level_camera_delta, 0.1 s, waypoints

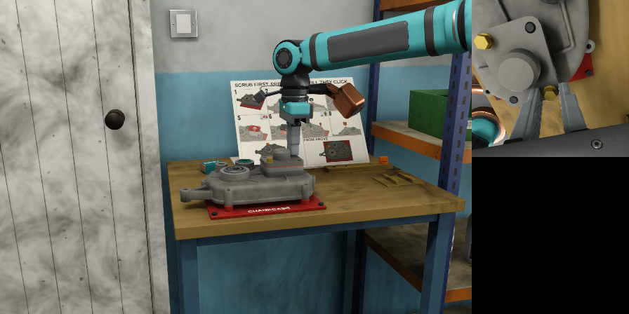R 140 244 1002, 0 100 0, -14 0 99, 22. Camera 360, 0 25 97, 100 2 0

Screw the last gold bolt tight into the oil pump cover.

R500500500501371501500
